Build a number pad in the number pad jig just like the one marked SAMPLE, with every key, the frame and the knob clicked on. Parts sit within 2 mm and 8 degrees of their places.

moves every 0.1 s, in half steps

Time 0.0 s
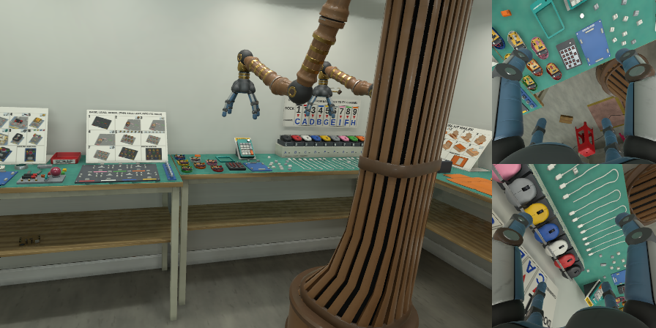C515 R622551798500600500421500439195t500390679i609500679m500609679r391500679e681509716 L498550702500600500579500561196t500610679i610500679m500390679r390500679e561514625

R500498497 L500498497
Ri503500499r497500499
Ri513500494r487500494
Ri523500489r477500489
Ri526500486r474500486
Ri522500486r478500486
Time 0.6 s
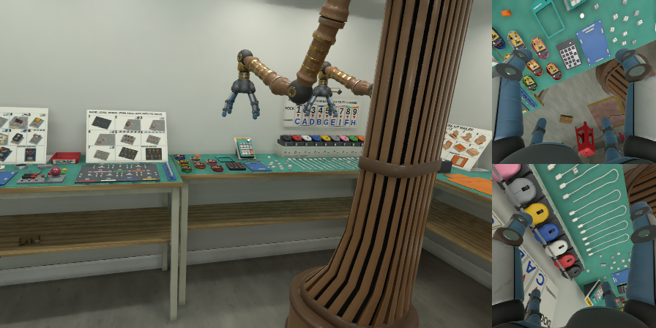C515 R622551798500600500421500439195t500390679i634500667m500609679r366500667e681508716 L498550702500600500579500561196t500610679i610500679m500390679r390500679e561514625

Ri516500488r484500488
hold
hold
R499498493t500501500 L497500491
R492502474t500506500m500494500 L488504467
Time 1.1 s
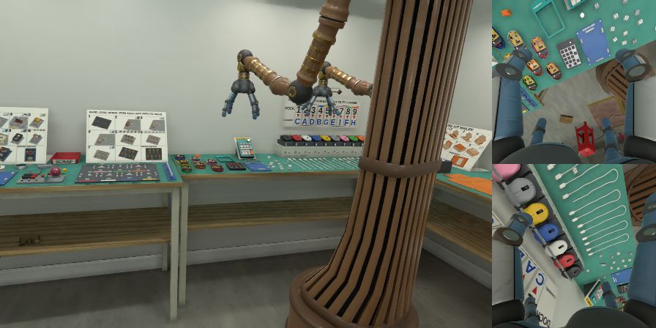C515 R622551798500600500421500439195t500391679i646500658m500609679r354500658e681509716 L498550701500600500579500561196t500610679i610500679m500390679r390500679e561514625

R482506456t500511500m500489500 L475506440e510510482
R477508442500504500500t500512500m500489500 L468510422e521510485
R475510440500506500500t500509500m500489500 L466510413e521510485
R473512435500506500500t500506500m500489500 L464512406e516510479
R471514427500508500500t500505500m500489500 L463514399e510510470
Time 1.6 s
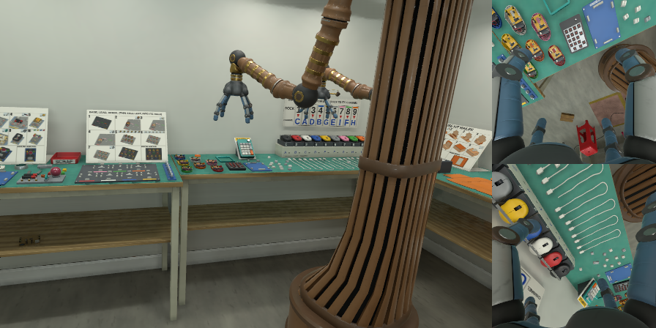C515 R615554782500600500418500443166t500406679i646500658m500591679r354500658e679514706 L488553678500600501579499561196t500610679i610500679m500390679r390500679e565517618

R468516422500510500500t500505500m500489500 L463514393
R467516420500512500500t500507500m500490500 L466514391
R467516420500514500500t500507500m500496500 L475516388
R468516422499514499500t500508500m500496500 L480514388
R468516422499512499500t500502500m500499500 L486514388
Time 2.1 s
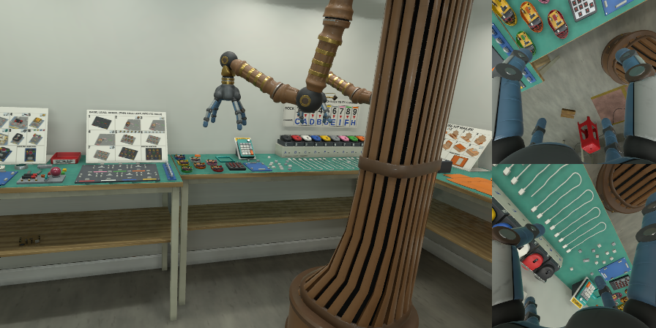C515 R605559760500600500412500453145t500416679i646500658m500581679r354500658e675519689 L480557648500600501579499561196t500610679i610500679m500390679r390500679e568521605

R468516422500512500500t500503500i499500501m500487499r501500501 L494516388
R470516423500514500500t500499500i500500499m500499500r500500499 L501516387
R470516423500514500500t500504500 L507514387
R468516422500514500500 L514514388
R468516422500512500500i505500496r495500496 L520516391
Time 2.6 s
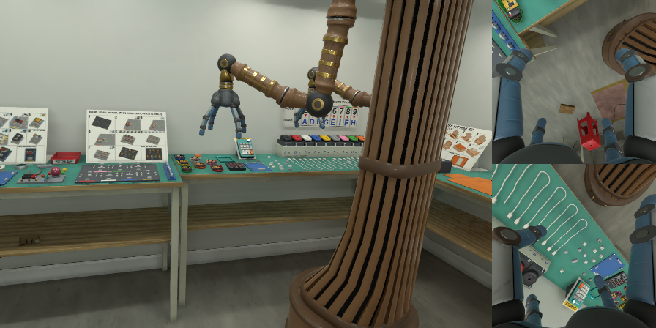C515 R596564739500600501406500466140t500420679i641500662m500579679r359500662e673522675 L481562617500600500579500561196t500610679i610500679m500390679r390500679e575523590

R470516423500512500500i505500496r495500496 L527518390
R470516423499512501500 L534516394
R470516423499510501500 L541516396
R470518423500508500500 L549518399
R470518426500506500500 L556518403e565490429
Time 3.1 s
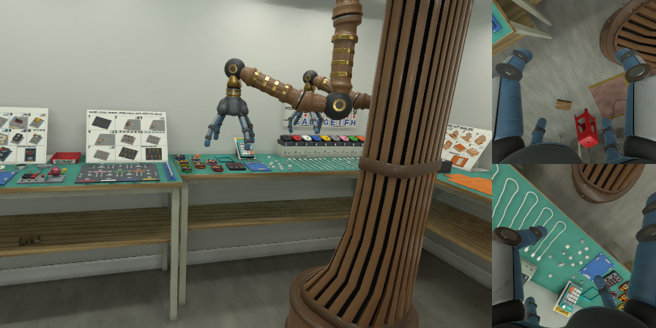C515 R586569717500600501403501476140t500420679i646500658m500579679r354500658e672523664 L491567587500600500579500561196t500610679i610500679m500390679r390500679e589523573

R473516432 L562518406
R477516439499502501500 L563516413
R480516445 L563516424
R484514455 L555512441
R488512464 L542508457
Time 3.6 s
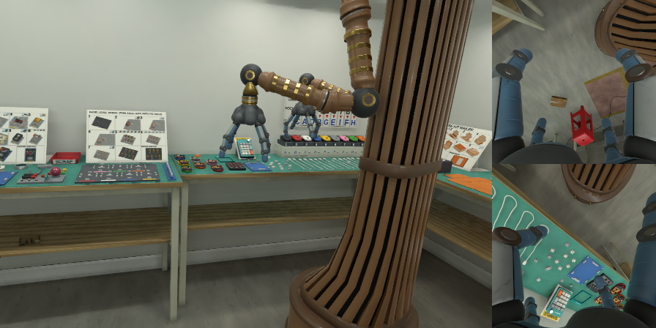C515 R579573702500600501403500477140t500420679i646500658m500579679r354500657e672523659 L506571567500600500579500561196t500610679i610500679m500390679r390500679e607517557

R493508479 L524504473
R499502493 L510502490
hold
hold
hold
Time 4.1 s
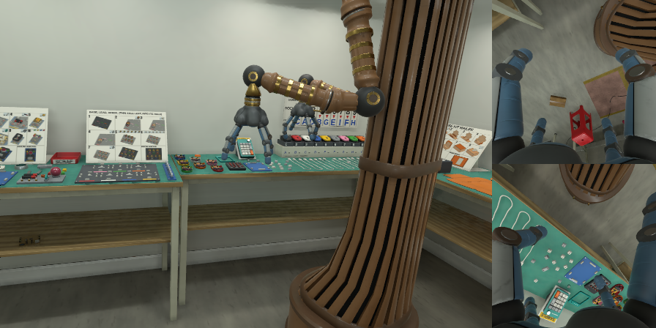C515 R578574700500600500403500477140t500420679i646500658m500579679r354500657e672523659 L508572564500600500579500561196t500610679i610500679m500390679r390500679e610516555

hold
L504498499
R506498500 L506496497
R506498500
R504498499 L506498500
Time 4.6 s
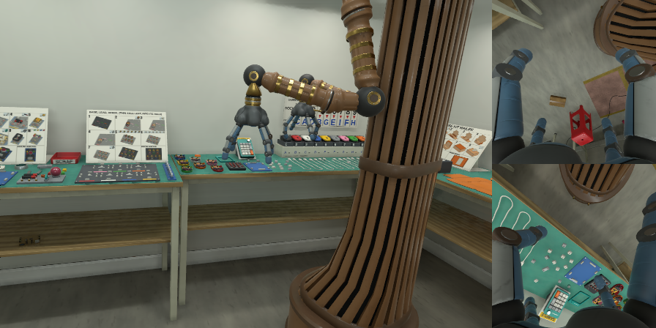C515 R579574700500600500403500477140t500420679i646500658m500579679r354500657e672523658 L508572564500600500579500561196t500610679i610500679m500390679r390500679e611516555

hold
L503498500
B501501500
B505507500
B512518501
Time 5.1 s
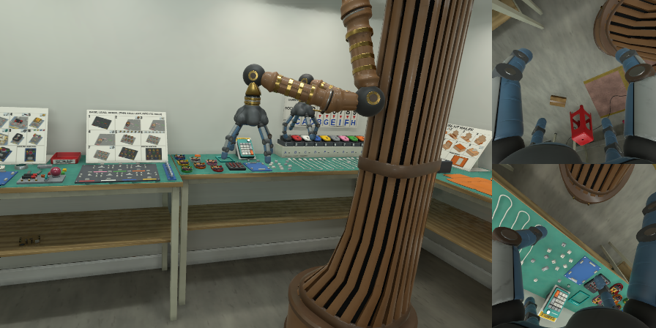C515 R577574700500600500403500477140t500420679i646500658m500579679r354500657e671523658 L507571564500600500579500561196t500610679i610500679m500390679r390500679e609516555

B521530501
B527539502
B531544502
B532546502
B529542501
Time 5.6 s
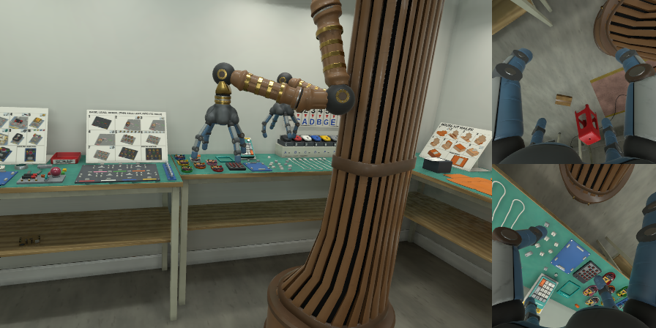C515 R547574698500600500403500476140t500420679i646500658m500579679r354500657e645523657 L478572562501600500579500562196t500610679i610500679m500390679r390500679e584516553

B523534501
B516524501
B508512501
hold
hold
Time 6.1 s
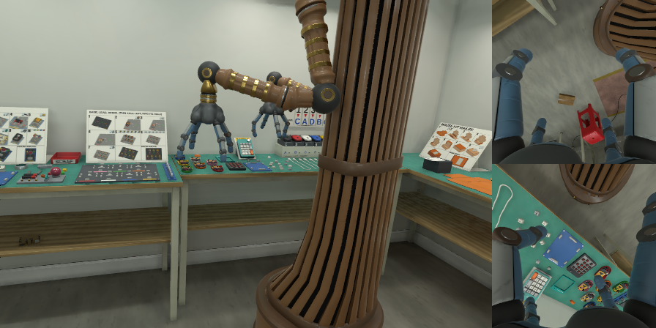C515 R538574697500600500403500476140t500420679i646500658m500580679r354500657e631523655 L469572560500600500578500562196t500610679i610500679m500390679r390500679e572516551

hold
hold
hold
hold
hold
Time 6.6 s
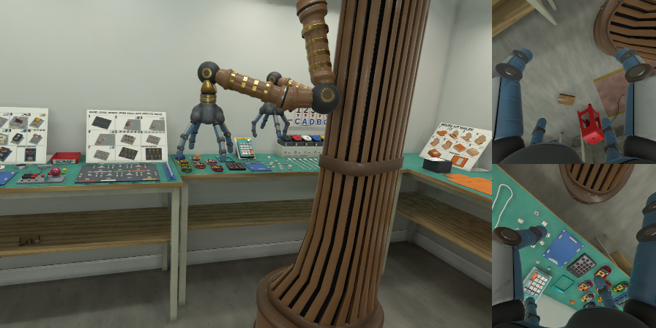C515 R537574697500600500403500476140t500420679i646500658m500580679r354500657e631523656 L468572561500600500578500562196t500610679i610500679m500390679r390500679e571516552

hold
hold
hold
R503506500 L501504501
R500518500e500518503 L500518500e499518501
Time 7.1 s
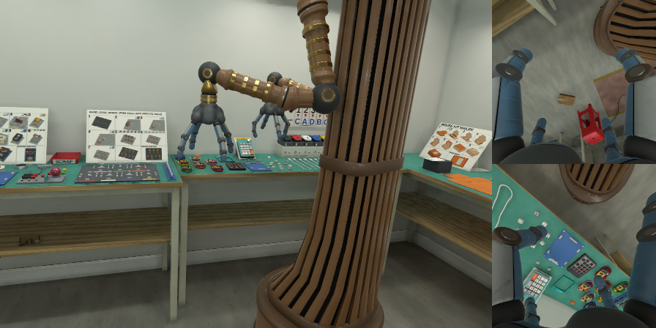C515 R538575697500600500403500476140t500420679i646500658m500580679r354500657e631523656 L468573561500600500578500562196t500610679i610500679m500390679r390500679e571516552

R500534500e499536501 L501534499e500536500
R503546500e501544499 L503546500e500544500
R506546500e501542499 L503546500e501542499
R504544499e500540497 L504544499e501540499
R503540500e500540500 L504538499e500540500
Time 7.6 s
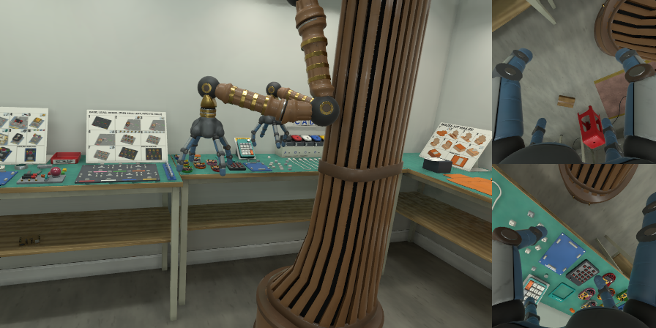C515 R537587697500600500403500476140t500420679i646500658m500580679r354500657e631534656 L468585561500600500578500562196t500610679i610500679m500390679r390500679e571527552

R503538500e499540501 L503536500e499540501
R501536499e499540501 L501536501e499540501
R503528500e499540504 L503528500e497540500
Re499526504 Le497528500
hold
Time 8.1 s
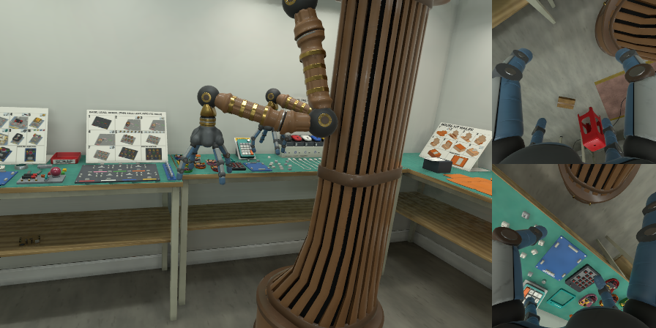C515 R537594697500600500403500476140t500420679i646500658m500580679r354500657e631544656 L468592561500600500578500562196t500610679i610500679m500390679r390500679e571537552

hold
hold
hold
R473512512500500497500t500501500m500499500
R446522525502500493500t500507500m500493500
